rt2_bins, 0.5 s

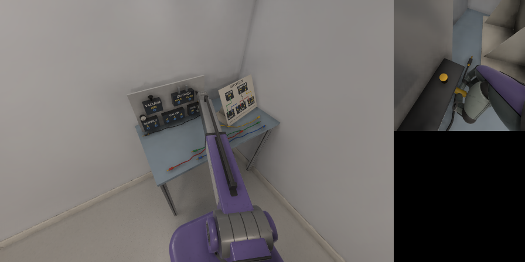R 890 -224 45, 32 43 -85, 13 -90 -41, 0, tips 16 36 105, 19 57 101, 7 32 70, -8 28 64, -17 31 57. Base. Camera 30 139 775, 65 -26 -72, -37 -93 0

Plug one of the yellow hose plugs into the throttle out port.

0 127 128 128 128 128 128 255 126 121 135 126 134 134 128 128 128 128 128 128 128 128 128 128 128 128
